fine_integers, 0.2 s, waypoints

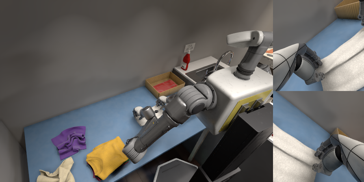R 515 51 45, 11 1 -99, 98 14 11, 23, tips 15 31 134, 25 70 135, 6 70 136, -11 70 131. L 477 269 44, 11 1 -99, -99 -11 -11, 22, tips 15 -31 134, 25 -70 135, 7 -70 136, -11 -70 131. Base. Camera -290 688 1081, 68 -33 -66, -40 -92 5
51474,5066,4456,20094,23139,1192,2272,1530,3087,13439,2475,6977,13549,640,6982,13553,-1140,7029,13120,47690,26862,4422,-22761,20470,-1119,2227,1538,-3127,13421,2485,-6974,13531,660,-6974,13561,-1131,-7030,13138,0,0,0

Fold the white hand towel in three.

52448,5296,4456,20780,24122,-934,3241,1408,2458,13449,2472,7612,13565,641,7649,13543,-1141,7706,13121,48767,26828,4622,-23554,21561,709,3250,1414,-2486,13428,2482,-7609,13543,662,-7643,13559,-1132,-7710,13140,15,-69,-4
